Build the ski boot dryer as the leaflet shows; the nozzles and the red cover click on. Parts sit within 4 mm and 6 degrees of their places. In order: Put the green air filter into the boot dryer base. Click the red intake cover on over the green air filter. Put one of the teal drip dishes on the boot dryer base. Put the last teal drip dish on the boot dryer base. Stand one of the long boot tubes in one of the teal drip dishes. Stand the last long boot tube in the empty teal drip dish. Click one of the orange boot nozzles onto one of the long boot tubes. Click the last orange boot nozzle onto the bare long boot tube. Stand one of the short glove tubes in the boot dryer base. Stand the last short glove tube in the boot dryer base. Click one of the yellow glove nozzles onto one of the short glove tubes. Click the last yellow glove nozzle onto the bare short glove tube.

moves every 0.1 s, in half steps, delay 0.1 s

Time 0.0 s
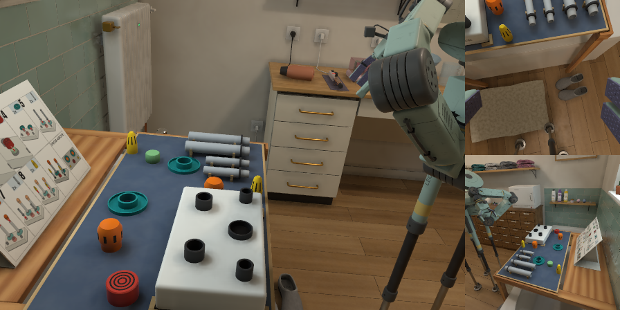C527 R590570490453588510523501597120e577541407

hold
B501499495
B504496483
B509491467
B512487452
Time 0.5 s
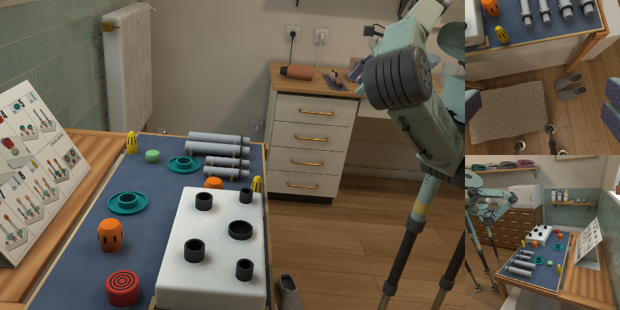C527 R589570495453587513528501596120e573541414

B515485441
B516483434
B516483433
B515484439
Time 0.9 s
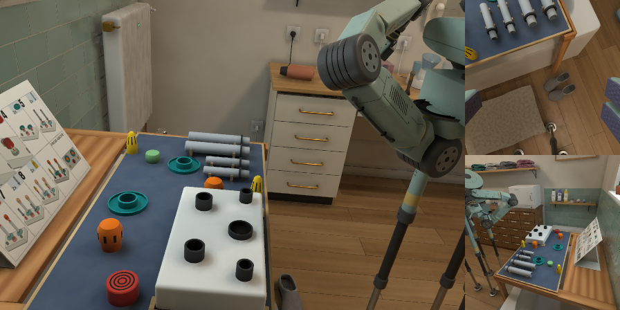C527 R589570520456588521545501589120e558541442

B513487448
B510490460
B505494477
hold
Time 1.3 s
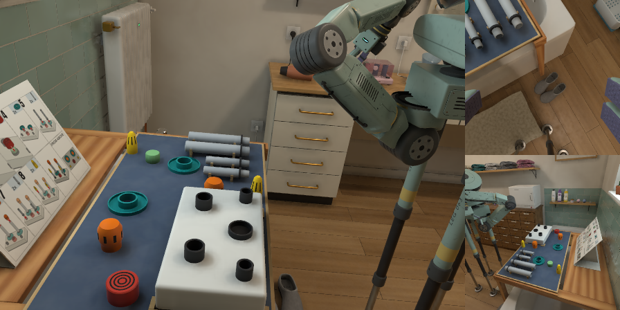C527 R592570535459588526555502583120e552541459

hold
hold
hold
hold
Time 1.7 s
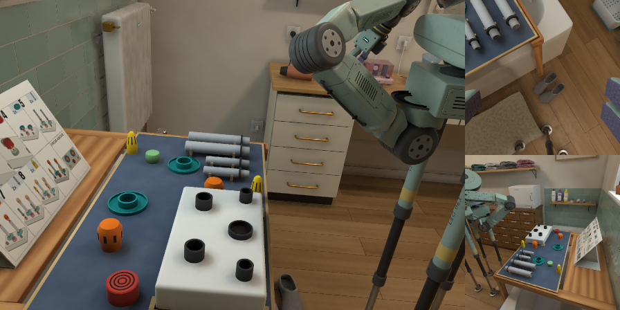C527 R592570535459588526556501583120e552541462

hold
E501500
E514499
E542497
E576494
E601492
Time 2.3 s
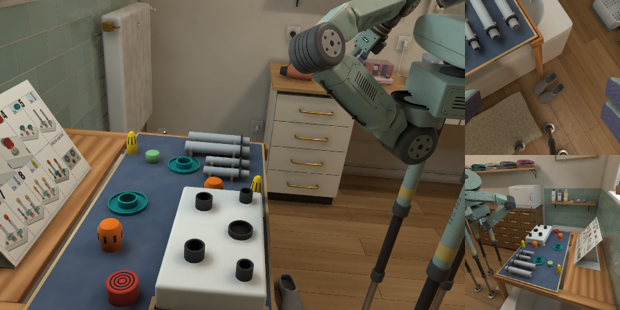C527 R592570535459588526556501583120e552541462

E609492
E596493
E565495
hold
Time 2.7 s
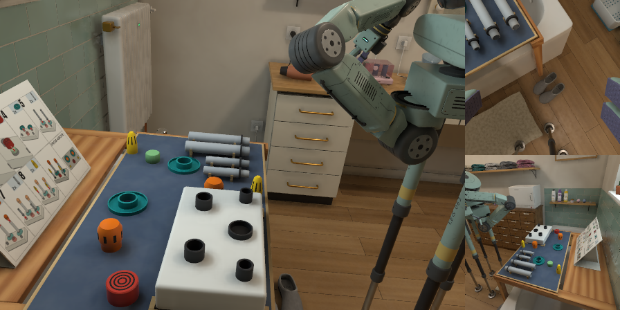C527 R592570535459588526556501583120e552541462

hold
hold
hold
hold
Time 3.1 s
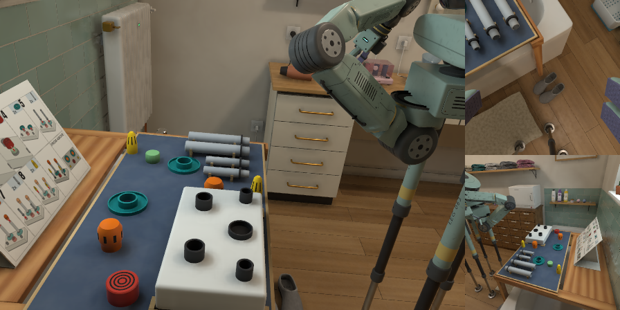C527 R592570535459588526556501583120e552541462

hold
R476490496500498500500
R448482491500496498500
R418476487498494496500
R400478483498492496488e495530440
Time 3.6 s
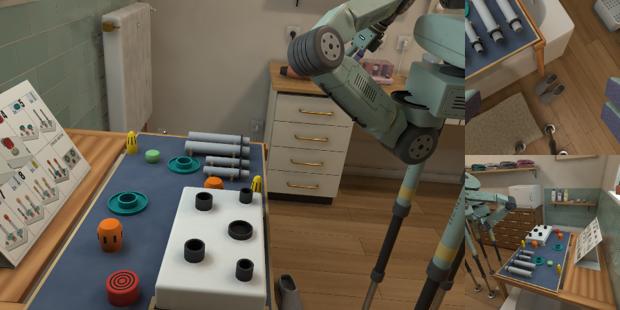C527 R587568534459588526555501584120e551543459

R392488482498490498500e513516420
R392500482498490500482e517514424
R390516482498490500500
R392526484500490498487
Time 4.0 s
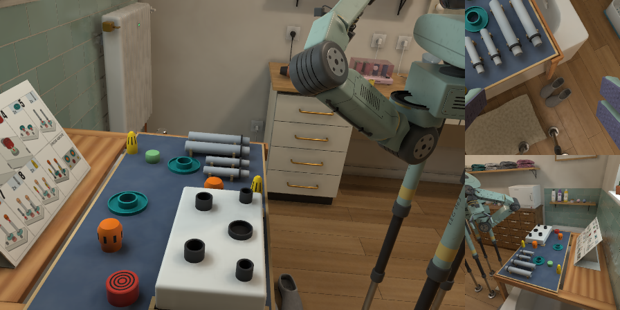C527 R562566530461589521549501587105e551551443

R392534484500490498500e509524452
R394538485500490500493e513518454
R396542485500490500500
R398548487500490500493
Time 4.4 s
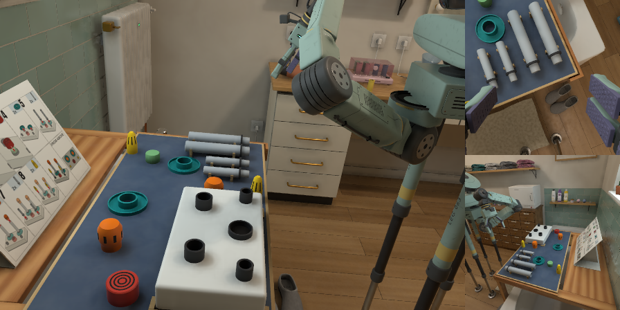C527 R540573527461590518542501591091e551557435

R400550487500490500500
R400550487500490500493
R398552485500490500500
R400552487500490500493e484538500
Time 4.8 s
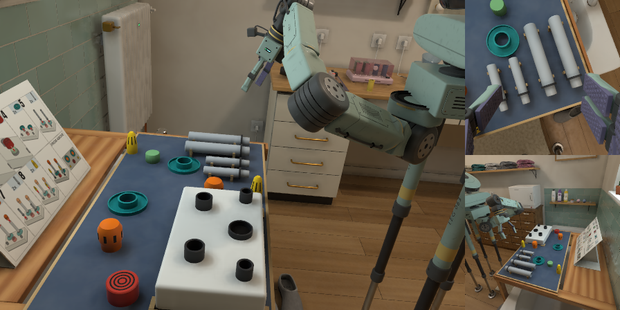C527 R518584524461591514535500593081e549564432

R400552487500490500500
R402552489500492500492
R400554489500492500500
R400554489500492500493
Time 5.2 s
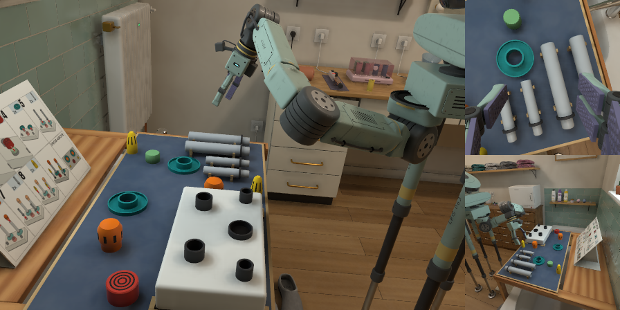C527 R497595521462592512529500596071e546571434

R402554489500492500500
R402556489500494500500
R404556491500494500500
R404558491500494500500
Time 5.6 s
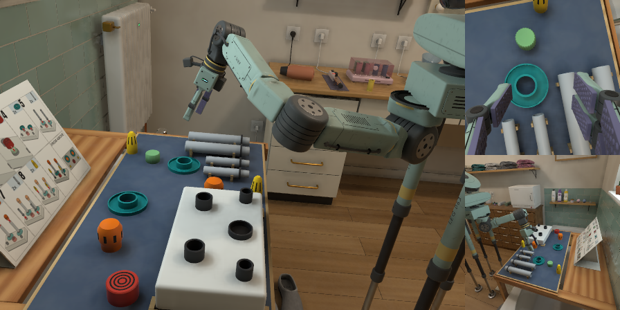C527 R479605519463592509525500597066e543576437

R406562493500496500500
R414564495500496502500
R432562495500496502500
R458552497
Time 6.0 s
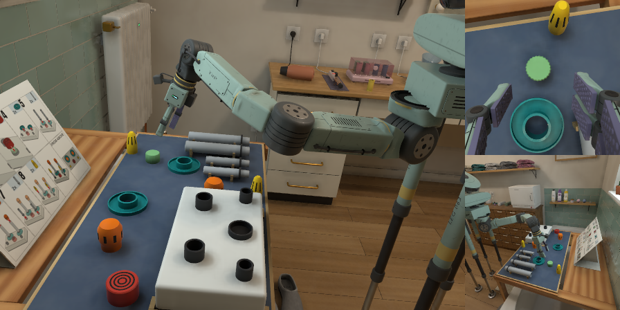C527 R458620516464593508521500598066e538583446

R480530500
hold
R500500502
hold
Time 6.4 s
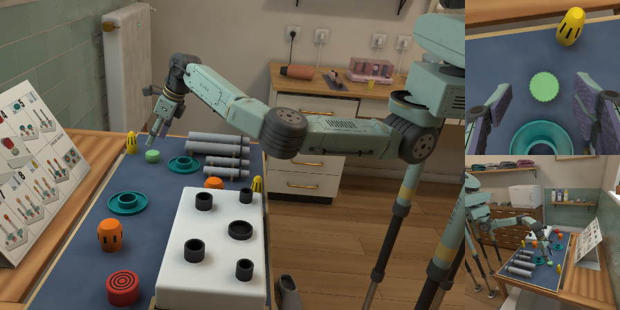C527 R454625516463593508520500598066e537585447

R498502502
R494516504
R492532506500500500495
R494546504e496530504
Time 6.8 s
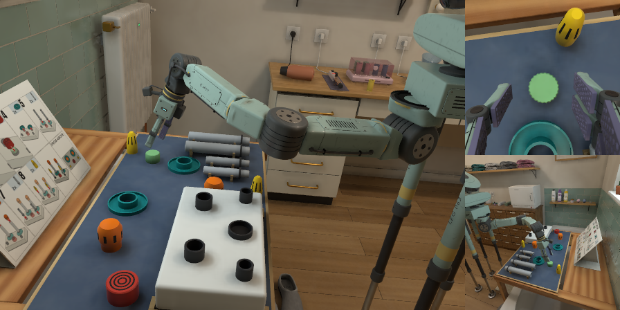C527 R453628516463593508520500598066e537587447

R496546502500500500495
R500538502
R500526500500500500478
R500516500
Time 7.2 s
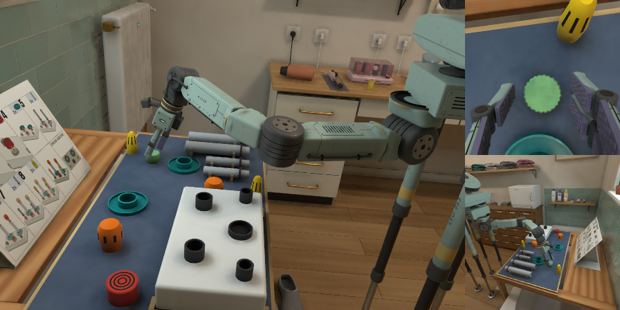C527 R453636517463593508520500598060e537592447

R500508500
hold
hold
hold
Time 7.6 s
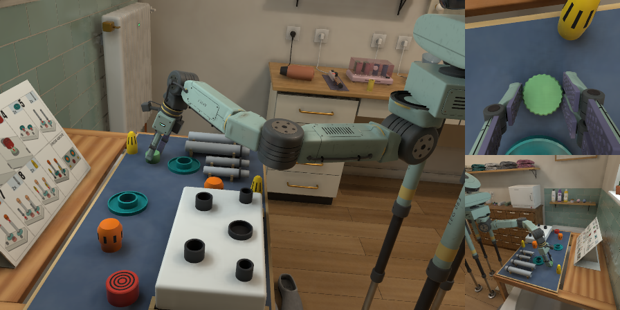C527 R452638517463593508520500598043e537593447

R502474498500500500493
R506448492500498500504
R520434468500488500500
R535438442500480500500
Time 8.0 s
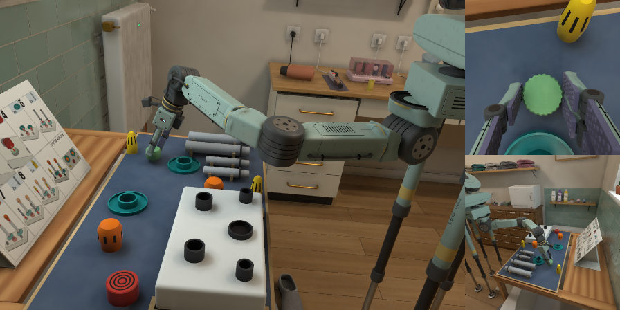C527 R454631516463593507519500598043e538588445

R543442429500476500500
R549444423500474498500
R553452419500470498500
R555460415500468498500
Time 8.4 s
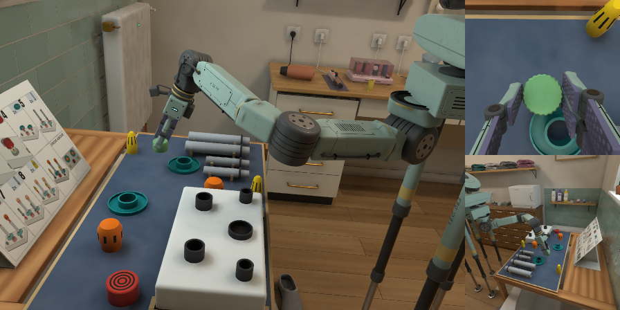C527 R463618500462592500501500600043e545582431

R555468415500468498500
R557468413500466498500
R559472413500464498500e545490443
R559476415500464498500e545488449
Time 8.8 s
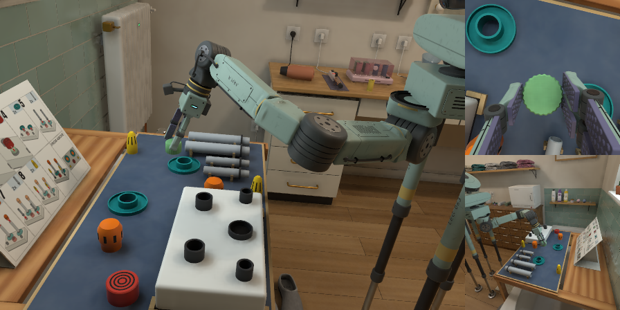C527 R475611482463592492477499597043e554578418

R557480413498462498500e559458449
R559480413498462498500e565452451
R561480411500464498500
R559482413500466498500
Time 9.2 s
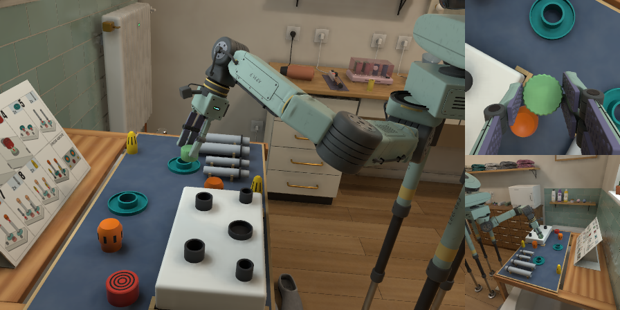C527 R488607464466592482452500587043e567571407

R557486411500466498500e573464459
R559490409500466500500e581460461
R557494409500470500500
R555500409500474498500
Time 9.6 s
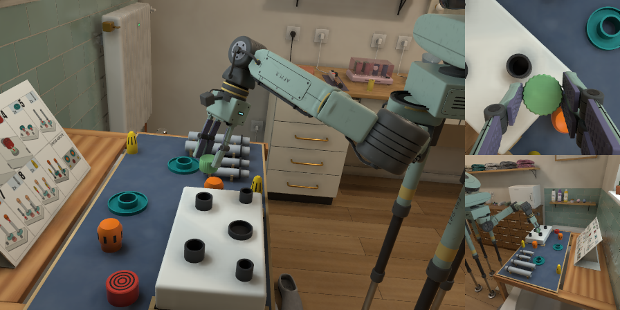C527 R500604445472592475432499573043e583566398

R551508409500480498500
R547516411500486498500
R543530409498492500500
R539540415498494500500
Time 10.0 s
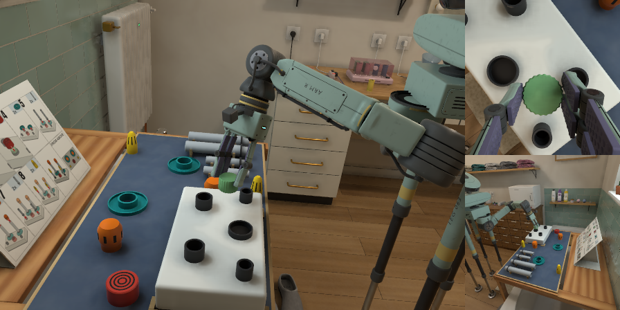C527 R511606426476593471423500564043e600569390

R529542436
R519540460
R508526484
hold
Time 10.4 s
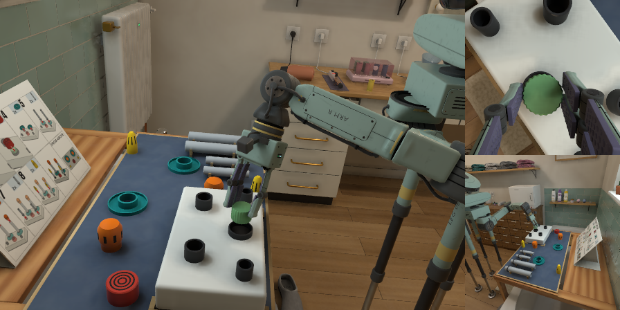C527 R517615414476593470422500562043e608575387

hold
hold
R498502500
R498506500
R496510500
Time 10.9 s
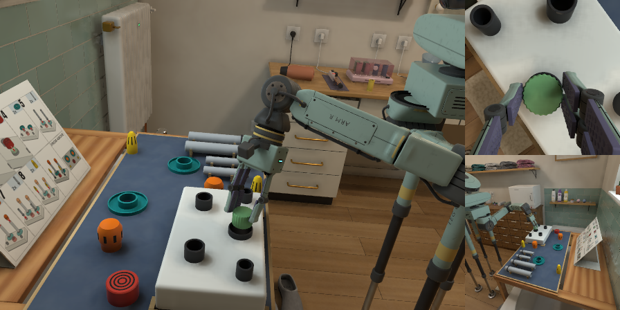C527 R517615414476592470422500562043e608575387

R498512500
R498512500
R500512500502500500500
R500512500
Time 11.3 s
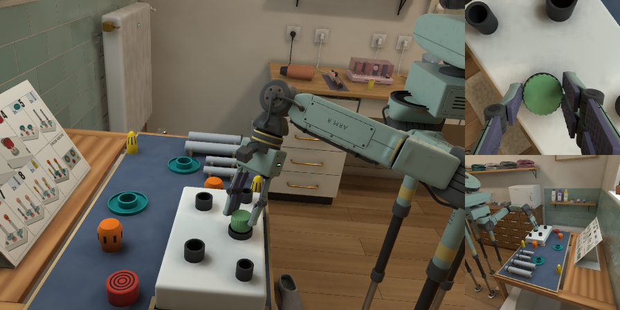C527 R516618414476593470422500562043e608576387

R500512500
R500512500
R500512500
R500510500
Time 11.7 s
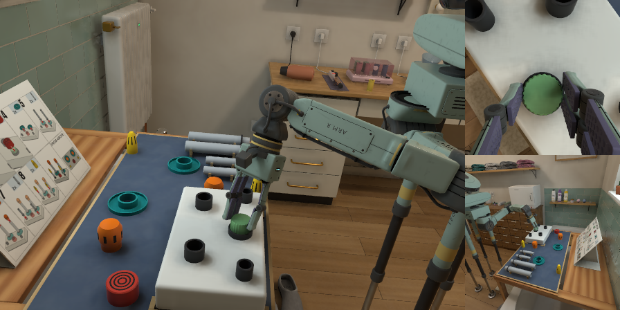C527 R516621413476593471422499562043e608578386

hold
hold
R500500500500500498517
R500498500
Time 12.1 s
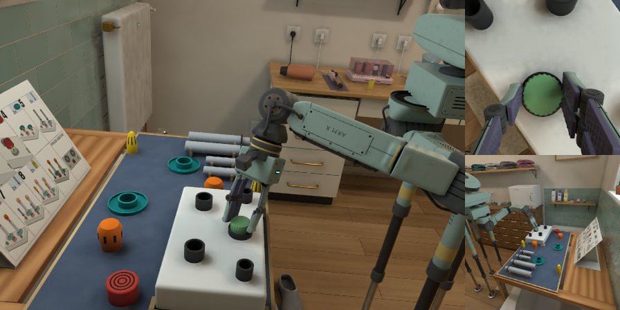C527 R516621413476593471422500562043e608578386

R500498500500500500500
hold
hold
hold
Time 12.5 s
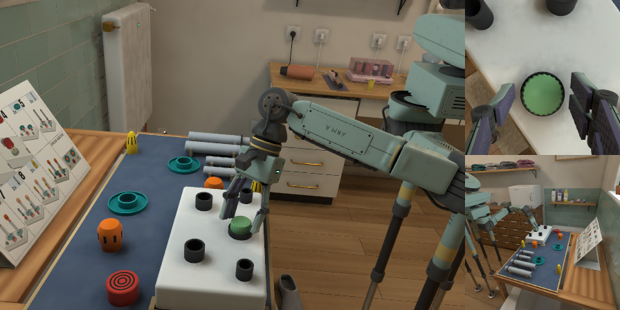C527 R516621413477593471422500562060e608577386

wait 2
R496476498
R488454494500502500503
R464444479498508502500
R439450463496514502509
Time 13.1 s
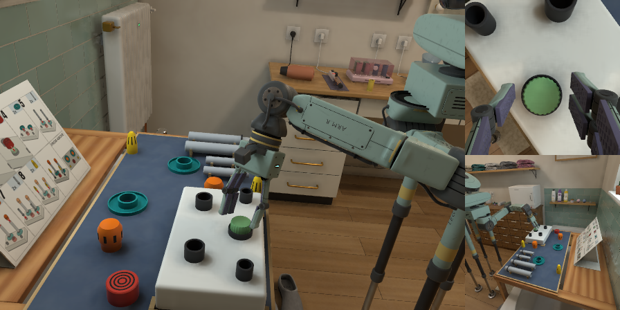C527 R514615413476593471423500563063e606574387

R419464453496516502500
R411480451498518504508
R409494451496520504500
R409504449496520506507
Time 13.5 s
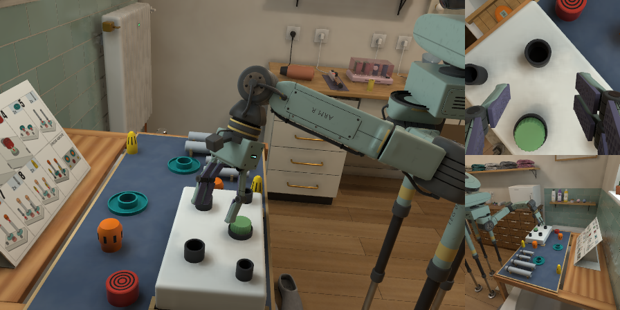C527 R497608403472592473431500572074e596573390

R409514451496520506500
R411524451496518506507
R413532453496516504500
R417542453496514504500
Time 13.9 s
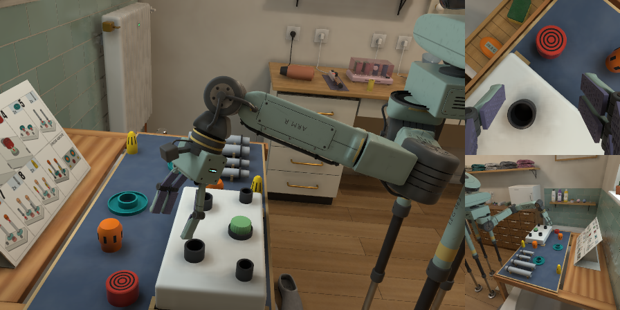C527 R478611392466591475441500581084e584577394

R425554457498512504500
R435564463498510504500
R454564473498508504500
R474554486
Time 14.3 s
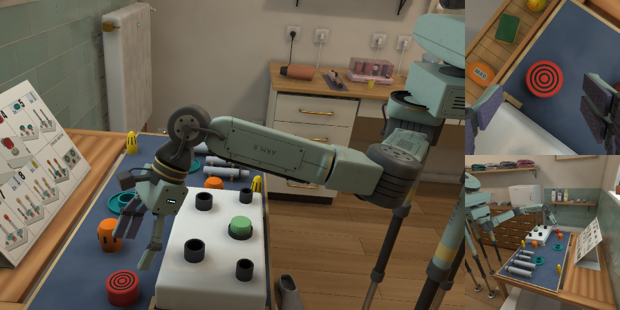C527 R463623384463590477448500586084e574584398

R490532492498502502500
hold
R500502500
hold
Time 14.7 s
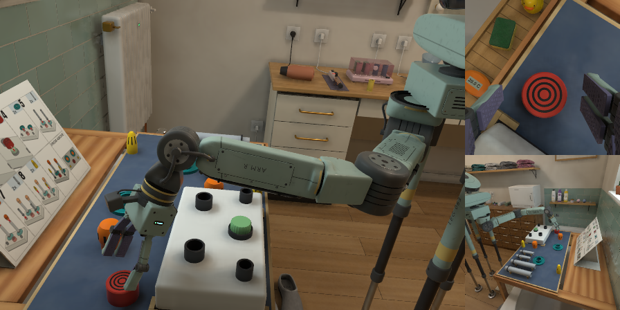C527 R461628382461589477450500586084e574587398

hold
hold
R500516502
R498532504500500502496
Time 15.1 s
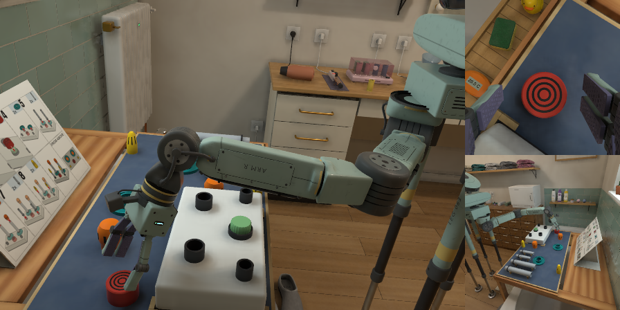C527 R461628383461589477450500586084e574587398

R498540502
R500538500500500500494
R502532500
R500524500
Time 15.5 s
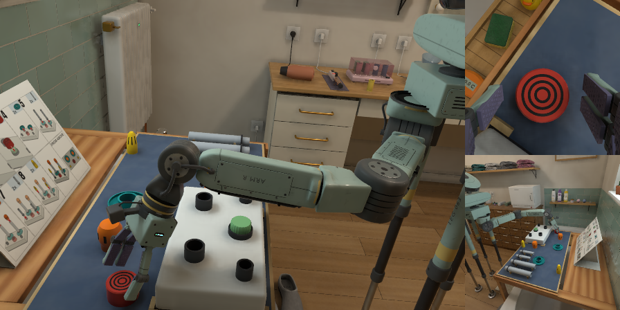C527 R461636383461589477450500586084e575590398

R500514500500500500467
R500508500
hold
hold
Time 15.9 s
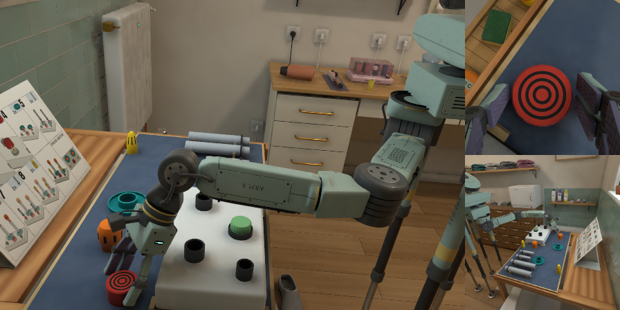C527 R461639383461589477450500586068e575592397

hold
R502472500
R508442504e504478498
R524418514
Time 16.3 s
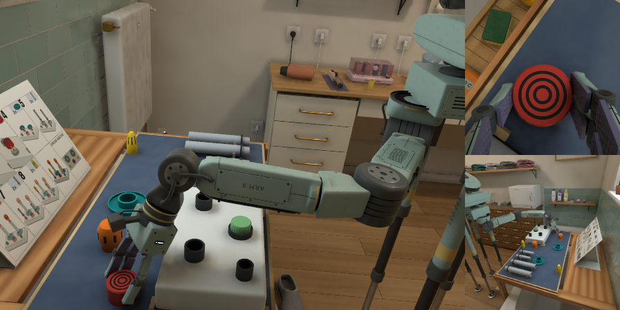C527 R461636383461589477450500586058e575590397

R542410525500498500500
R556410533
R563416537502498498500
R573428541502496498500
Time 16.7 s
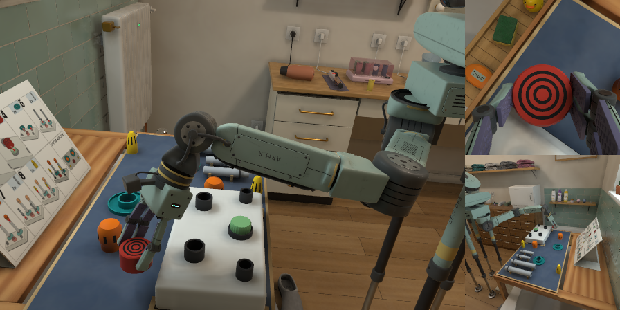C527 R469620388460589477449500586058e581583394

R581442547
R591458551500496498500
R595472555500496498500
R597486555502496498500
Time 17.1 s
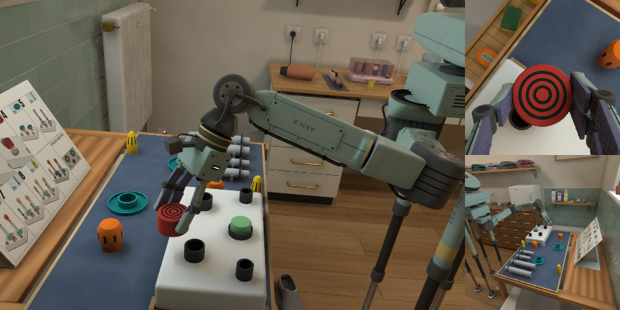C527 R486607397461589475447500585058e594576390

R599496553502496498500
R599510551502494498500
R591526545
R570542535502496498500
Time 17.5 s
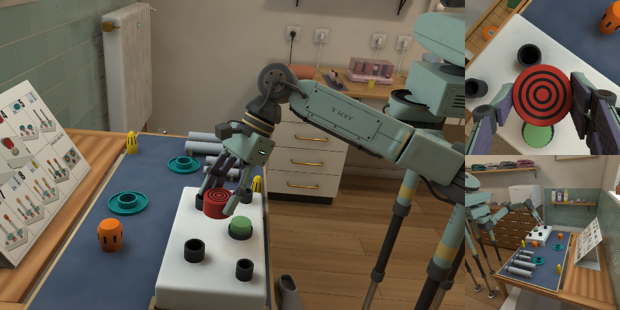C527 R506605408462589474444500583058e609574387

R544546523
R518532510
hold
hold
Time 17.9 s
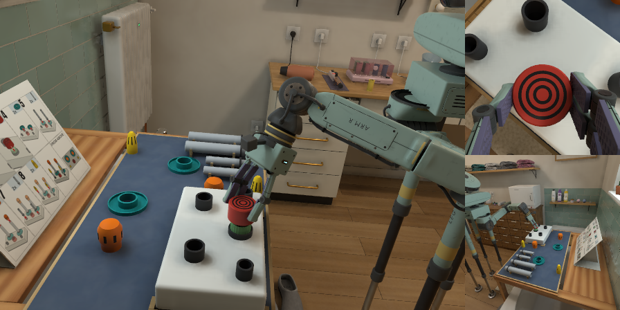C527 R517613413463589474443500582058e616577385

hold
R500502500
R500506500
R500510500
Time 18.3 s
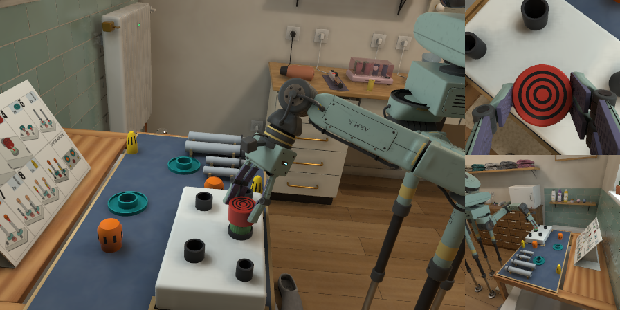C527 R517614413463589474443500582058e616578385

R500512500
R502512500
R502512500
R500512500
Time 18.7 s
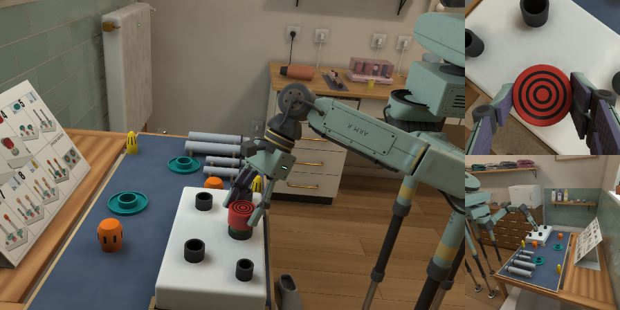C527 R517616414463589474443500582058e616579385

R500512500
R500510502
R500510500
R500512500
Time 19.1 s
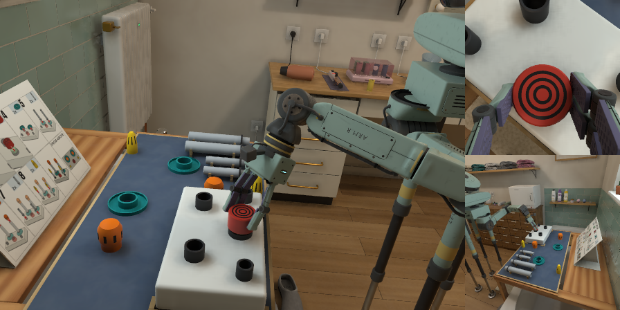C527 R517619414463589474443500582058e616580385

R500512500
R500512500
R500512500
R500512500
